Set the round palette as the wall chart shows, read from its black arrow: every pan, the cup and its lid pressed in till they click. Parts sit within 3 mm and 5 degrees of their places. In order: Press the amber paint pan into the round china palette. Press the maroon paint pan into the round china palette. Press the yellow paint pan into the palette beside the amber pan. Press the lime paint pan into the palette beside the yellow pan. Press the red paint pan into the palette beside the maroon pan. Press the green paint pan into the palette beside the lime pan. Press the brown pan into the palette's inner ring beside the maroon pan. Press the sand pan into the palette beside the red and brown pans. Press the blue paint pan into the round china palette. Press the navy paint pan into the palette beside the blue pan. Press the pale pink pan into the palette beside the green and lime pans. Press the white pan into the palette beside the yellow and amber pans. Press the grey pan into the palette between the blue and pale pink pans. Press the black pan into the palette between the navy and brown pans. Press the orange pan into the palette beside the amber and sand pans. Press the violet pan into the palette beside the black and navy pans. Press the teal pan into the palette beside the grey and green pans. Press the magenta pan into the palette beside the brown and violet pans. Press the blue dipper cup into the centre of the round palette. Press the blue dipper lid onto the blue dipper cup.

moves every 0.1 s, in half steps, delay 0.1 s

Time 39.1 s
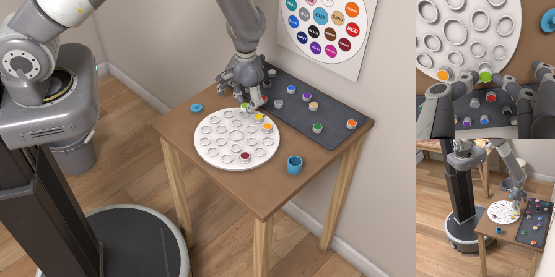C546 R512708488499600502447498585023t500476675i530594676m500522677r470594676e473558446

hold
hold
R500514500t500514495i500504498m500479492r500504498
R500526502t500522491m500467485
R500526502t500523490i500502499m500465483r500502499
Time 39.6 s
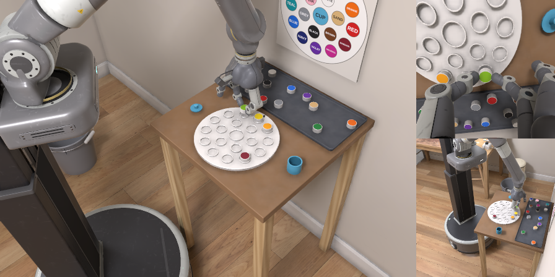C546 R512710487499600502448498585022t500476675i530596676m500521677r470595676e474559446

R500518500t500524490i500499501
R500518500r500498501
R500522500i500498501
R500522500
hold
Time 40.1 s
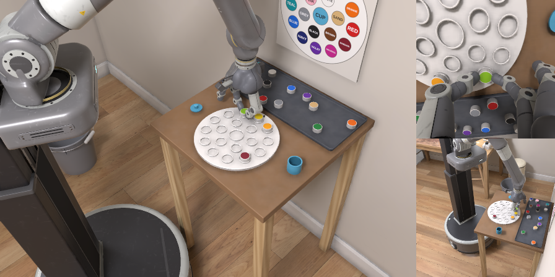C546 R512714487499600502448498585020t500477675i530595676m500521676r470596675e476562448

R500510500
R500504500
R500502500
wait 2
R500502502t500512496m500481493
R500500502t500501500m500499500
Rt500499500m500501500
R500500500t500498500m500502500
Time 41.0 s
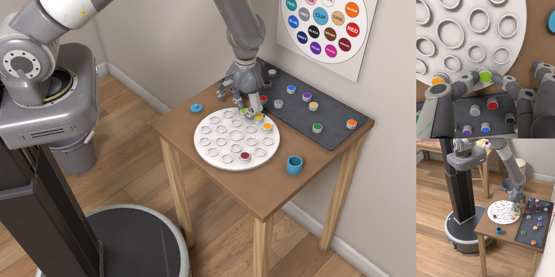C546 R512714488499600502447498585023t500476675i530595676m500522677r470596676e476561447

R500498500t500497500m500503500
R500494500t500492500i500508496m500508500r500508496
R500478500t500489500i500517491m500510500r500516491
R501464502t500492500i500517491r500517491
R511468513500498500500i500516490m500504501r500516490
R524482527500496500500i500515489r500513490
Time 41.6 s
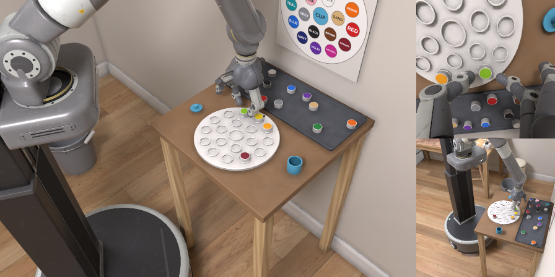C546 R512709488499600502447498585043t500466675i530609669m500532677r470608669e474558446

R539494543500494500500i500512491r500511491
R549500553500492500500
R549506553500492500500i500503497r500505496
R544510546500494500500i500502498
R533514533500496500500i500503497
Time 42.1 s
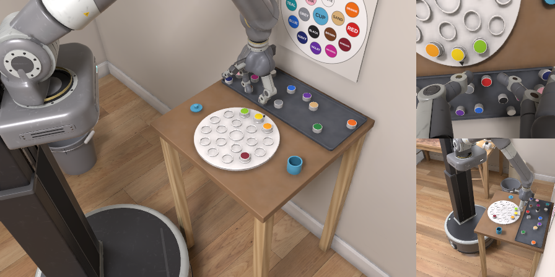C546 R522707499499600502442498582045t500465675i530622659m500533678r470623658e477565450

R521516522500496498500i500504496
R510510511
hold
R500500500i500504496
Ri500503497
